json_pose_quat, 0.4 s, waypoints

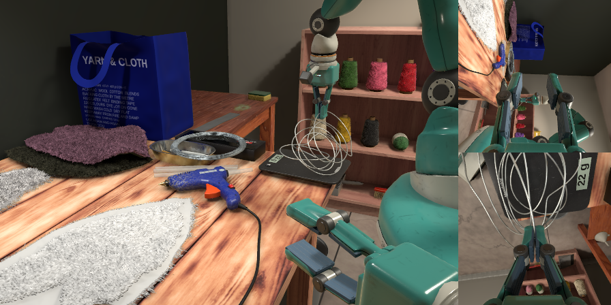R 203 -525 158, -5 -6 -100, 78 -63 0, 0. L 418 147 236, 47 -88 0, 0 0 100, 36. Camera 504 452 446, -5 -93 -37, -100 6 -2
{"right": {"position": [0.203, -0.525, 0.158], "rotation": [0.018, 0.902, 0.430, -0.037], "gripper": 0.000}, "left": {"position": [0.418, 0.147, 0.236], "rotation": [0.686, 0.686, 0.174, 0.172], "gripper": 0.036}}

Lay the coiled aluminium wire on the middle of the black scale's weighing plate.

{"right": {"position": [0.226, -0.545, 0.132], "rotation": [0.019, 0.902, 0.430, -0.036]}}
